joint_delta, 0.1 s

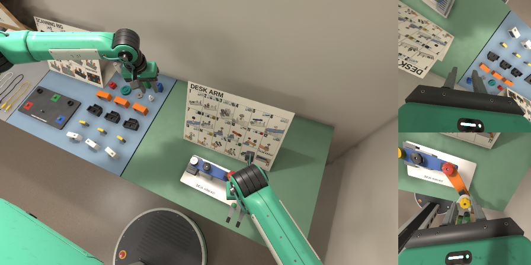R joints 31 65 -56 121 -120 83 26, 423 -334 214, 0 0 -100, 43 -90 0, 37. L joints 84 29 -96 90 -95 81 -96, 624 115 321, 0 0 -100, -39 92 0, 37. Torso joints 869. Base. Camera 291 -330 968, 34 27 -90, 43 -90 -11

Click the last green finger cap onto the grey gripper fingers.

R517488506534513538529500 B500500500
